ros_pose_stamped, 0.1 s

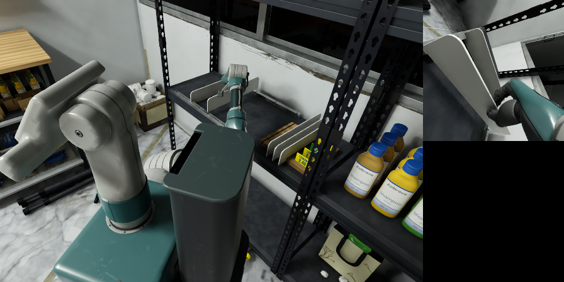R 85 -904 745, -28 -54 -80, 84 -54 7, 0, tips 15 39 124, 24 52 126, 7 53 125, -10 43 56, -22 42 51. Base. Camera -159 205 1360, 23 -73 -64, -95 -32 1
pose: {position: {x: 0.0854, y: -0.9039, z: 0.7449}, orientation: {x: 0.836, y: 0.445, z: -0.263, w: 0.182}}
gripper: {position: 0.0000}
thumb: {thumb_x: 0.0154, thumb_y: 0.0387, thumb_z: 0.1241}
index: {index_x: 0.0240, index_y: 0.0522, index_z: 0.1256}
middle: {middle_x: 0.0071, middle_y: 0.0533, middle_z: 0.1247}
ring: {ring_x: -0.0099, ring_y: 0.0433, ring_z: 0.0558}
little: {little_x: -0.0217, little_y: 0.0416, little_z: 0.0507}
base: {forward: 0.0000, left: 0.0000, turn_left: 0.000}

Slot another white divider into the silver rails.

pose: {position: {x: 0.0851, y: -0.9036, z: 0.7441}, orientation: {x: 0.836, y: 0.445, z: -0.263, w: 0.182}}
thumb: {thumb_x: 0.0172, thumb_y: 0.0548, thumb_z: 0.1182}
index: {index_x: 0.0214, index_y: 0.0426, index_z: 0.1217}
middle: {middle_x: 0.0059, middle_y: 0.0470, middle_z: 0.1217}
ring: {ring_x: -0.0100, ring_y: 0.0435, ring_z: 0.0556}
little: {little_x: -0.0214, little_y: 0.0416, little_z: 0.0507}
